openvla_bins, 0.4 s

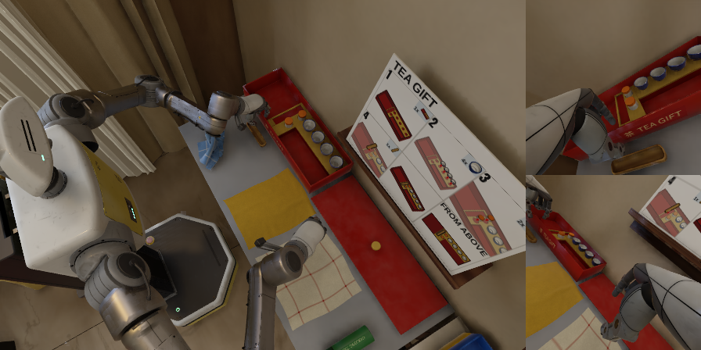R 137 177 990, 17 26 95, 63 -77 10, 35, tips 13 16 134, 16 86 136, 7 47 80, -11 43 71. L -10 -213 1248, 14 34 93, -76 64 -12, 22, tips 14 -24 134, 16 -78 136, 7 -47 80, -11 -44 71. Base. Camera 1169, -6 -39 -92

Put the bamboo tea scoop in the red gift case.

128 128 128 128 128 128 85 128 128 128 128 128 128 128 128 128 128 128 128 111 142 158 135 145 154 55 128 128 128 128 128 128 128 128 128 128 128 128 128 128 128
